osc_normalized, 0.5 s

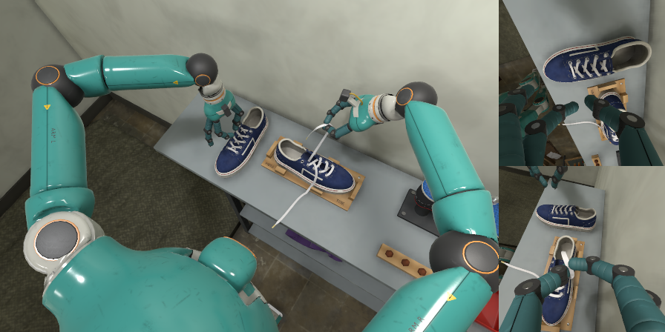R 588 -13 1020, 0 65 -76, 97 18 15, 14, tips 0 -17 146, 12 -8 133, -12 37 146. L 467 229 962, 2 -14 -99, 95 -31 7, 37, tips 0 12 146, 12 -72 146, -12 -12 146. Base. Camera 144 -131 1693, 31 31 -90, 54 -84 -10

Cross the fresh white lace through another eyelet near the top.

[0.131, -0.053, -0.214, -0.162, -0.149, 0.108, 0.79, 0.000, 0.000, 0.000, 0.000, 0.000, 0.000, 0.000, 0.000, 0.000, 0.319, -0.294, -0.072, -0.114, 0.020, 0.515, 0.41, 0.000, 0.000, 0.000, 0.000, 0.000, 0.000, 0.000, 0.000, 0.000, 0.000, 0.000, 0.000]
